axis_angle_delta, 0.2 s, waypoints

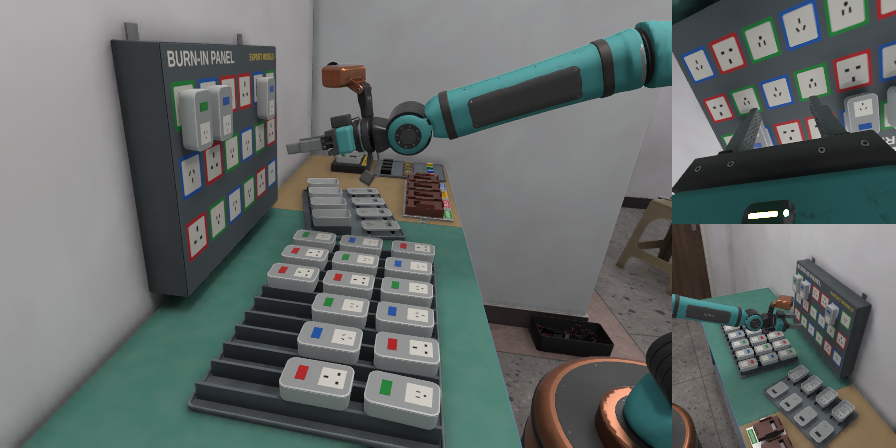R 780 -406 251, 86 -46 -24, 48 87 6, 68. Camera 926 427 437, -25 -89 -39, -97 25 4

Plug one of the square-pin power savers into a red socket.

position: 1.1 4.1 -3.4; rotation: 0.49 0.87 0.07 12.7
